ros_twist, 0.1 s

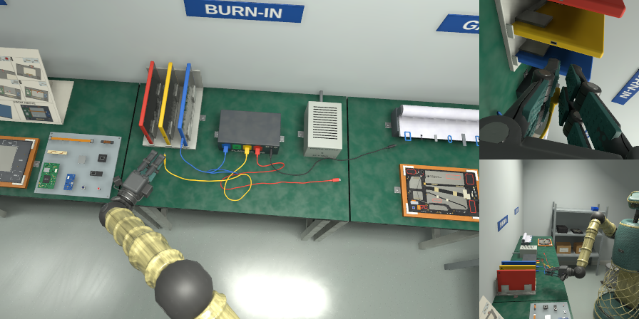R 973 -83 131, 62 -76 -19, 8 -18 98, 11. Base. Camera 468 -171 1306, 31 -13 -94, -39 -92 0

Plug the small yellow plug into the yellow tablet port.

twist: {linear: {x: 0.040, y: 0.019, z: -0.069}, angular: {x: -0.48, y: -0.16, z: -0.37}}
gripper: {position: 0.006}
cmd_vel: {linear: {x: 0.000, y: 0.000}, angular: {z: 0.00}}
